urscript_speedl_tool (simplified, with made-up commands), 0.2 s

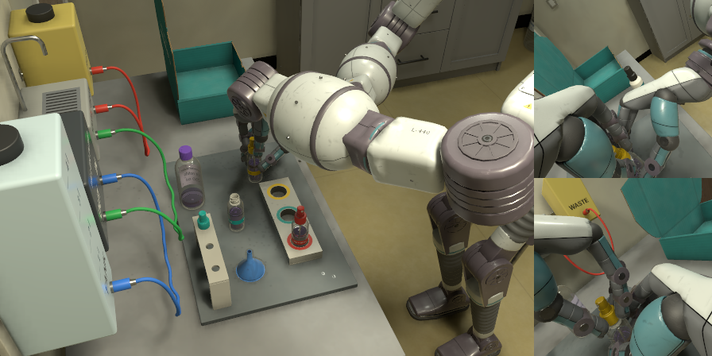R -40 837 976, -55 50 -66, -77 0 64, 25, tips 23 36 153, 29 82 154, 6 81 155. L -41 791 973, -1 100 0, 26 0 -96, 12, tips 24 -43 153, 30 -75 155, 5 -76 155. Base. Camera 901, -1 67 74, 100 2 0

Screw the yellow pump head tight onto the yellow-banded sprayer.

right: speedl(in_tool([0.000, 0.002, -0.001, 0.38, -0.01, -0.21]), a=5)
right: rq_move(233)
right: set_thumb([0.000, 0.000, 0.000])
right: set_index([0.000, 0.000, 0.000])
right: set_middle([0.000, 0.000, 0.000])
left: speedl(in_tool([0.001, 0.005, 0.004, -0.01, -0.01, 1.54]), a=5)
left: rq_move(255)
left: set_thumb([-0.008, 0.002, -0.003])
left: set_index([0.000, 0.000, 0.000])
left: set_middle([0.000, 0.000, 0.000])
set_base([0.000, 0.000, 0.00])
